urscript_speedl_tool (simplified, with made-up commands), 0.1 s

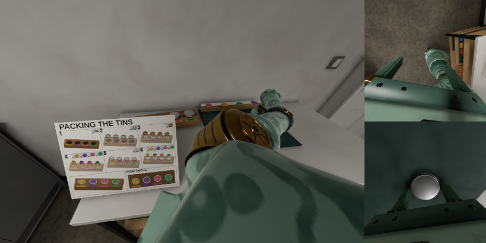R 461 512 573, -1 100 0, 63 0 -77, 70. L -392 207 -272, 0 100 0, 34 0 94, 110. Base. Head -70 39. Camera 535, 0 63 78, 100 0 0

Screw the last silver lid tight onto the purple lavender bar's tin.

right: speedl(in_tool([0.000, -0.002, -0.170, 0.00, 0.00, -0.18]), a=5)
right: rq_move(115)
left: speedl(in_tool([0.000, 0.000, 0.000, 0.00, 0.00, 0.00]), a=5)
left: rq_move(0)
set_base([0.000, 0.000, 0.00])
set_head([0.00, 0.00])
